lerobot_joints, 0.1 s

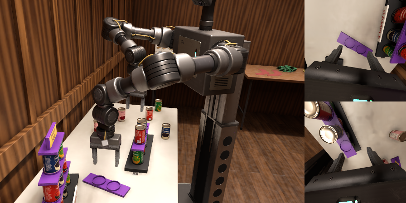R joints 100 9 -114 128 -66 -6 -26, 363 -94 223, 0 0 -100, 79 -61 0, 69. L joints 93 22 -124 81 -58 7 34, 579 240 152, 0 0 -100, 90 -43 0, 76. Torso joints 807. Base. Camera 725 1064 750, -34 -86 -37, -94 35 6
{"right_j1.pos": 99.7, "right_j2.pos": 8.7, "right_j3.pos": -114.2, "right_j4.pos": 128.4, "right_j5.pos": -66.3, "right_j6.pos": -6.2, "right_j7.pos": -25.7, "right_grip.pos": 63, "left_j1.pos": 92.9, "left_j2.pos": 22.3, "left_j3.pos": -123.7, "left_j4.pos": 80.8, "left_j5.pos": -58.2, "left_j6.pos": 7.4, "left_j7.pos": 34.2, "left_grip.pos": 69, "t1.pos": 806.7, "forward.pos": 0.0, "left.pos": 0.0, "turn_left.pos": 0.0}

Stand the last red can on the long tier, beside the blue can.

{"right_j1.pos": 97.6, "right_j2.pos": 11.3, "right_j3.pos": -116.6, "right_j4.pos": 129.5, "right_j5.pos": -65.9, "right_j6.pos": -9.6, "right_j7.pos": -27.6, "right_grip.pos": 63, "left_j1.pos": 92.8, "left_j2.pos": 22.4, "left_j3.pos": -123.7, "left_j4.pos": 80.8, "left_j5.pos": -58.1, "left_j6.pos": 7.4, "left_j7.pos": 34.1, "left_grip.pos": 69, "t1.pos": 807.2, "forward.pos": 0.0, "left.pos": 0.0, "turn_left.pos": 0.0}
